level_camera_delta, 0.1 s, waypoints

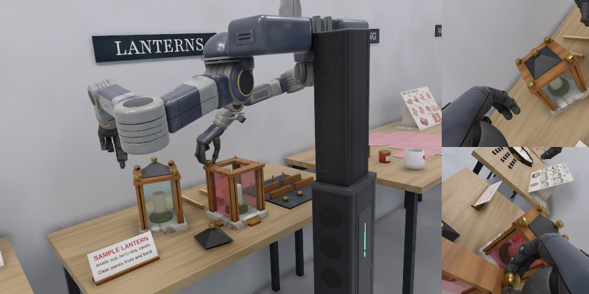R -73 364 1308, -7 100 3, -87 -5 -50, 17, tips 16 31 124, 24 63 125, 6 63 125, -10 43 56, -22 42 51. L -314 265 1037, 0 100 0, 27 0 -96, 62, tips 15 -8 125, 24 -85 125, 6 -85 126, -10 -40 66, -21 -39 60. Base. Camera 591, -2 23 97, 100 8 0

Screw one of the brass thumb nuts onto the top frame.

R500502500500529500485t501515495i498492498m499491496r500500500l500500500 L500500500500501500499t500501500i500500500m501500500r500500500l500500499 B500500500
